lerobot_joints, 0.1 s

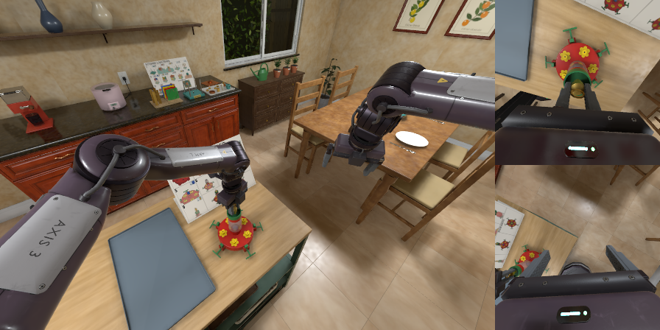R joints 134 52 -131 100 -74 8 155, 549 -341 413, 27 -12 -96, -39 -92 0, 110. L joints 95 -3 -127 58 -60 23 23, 572 14 196, 0 0 -100, 74 -67 0, 25. Torso joints 905. Base. Camera 141 -8 803, 75 -5 -66, -7 -100 0
{"right_j1.pos": 134.0, "right_j2.pos": 52.2, "right_j3.pos": -131.2, "right_j4.pos": 99.8, "right_j5.pos": -73.8, "right_j6.pos": 8.5, "right_j7.pos": 155.3, "right_grip.pos": 100, "left_j1.pos": 95.1, "left_j2.pos": -2.6, "left_j3.pos": -126.8, "left_j4.pos": 58.0, "left_j5.pos": -59.7, "left_j6.pos": 22.9, "left_j7.pos": 23.3, "left_grip.pos": 22, "t1.pos": 904.9, "forward.pos": 0.0, "left.pos": 0.0, "turn_left.pos": 0.0}

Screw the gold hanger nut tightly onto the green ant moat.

{"right_j1.pos": 134.0, "right_j2.pos": 52.2, "right_j3.pos": -131.1, "right_j4.pos": 99.8, "right_j5.pos": -73.8, "right_j6.pos": 8.5, "right_j7.pos": 155.2, "right_grip.pos": 100, "left_j1.pos": 95.4, "left_j2.pos": -2.5, "left_j3.pos": -127.6, "left_j4.pos": 58.6, "left_j5.pos": -58.8, "left_j6.pos": 23.2, "left_j7.pos": -3.9, "left_grip.pos": 17, "t1.pos": 905.0, "forward.pos": 0.0, "left.pos": 0.0, "turn_left.pos": 0.0}
